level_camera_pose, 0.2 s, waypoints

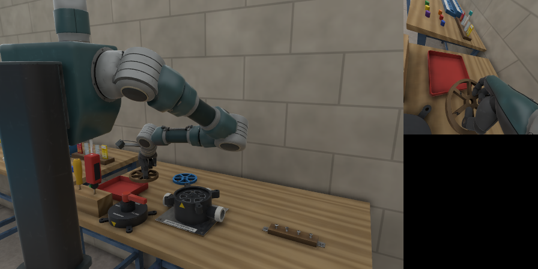R -241 440 1060, -1 100 -1, -29 1 96, 16, tips 17 25 107, 17 67 108, 6 45 62, -10 43 56, -22 42 51. Base. Camera 538, 0 24 97, 100 1 0
R440610515499600499471501596016t500500500i500500500m500500500r500500500l500500500 B500500500

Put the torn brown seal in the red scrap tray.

R429610522499600499475501597000t500505498i501493497
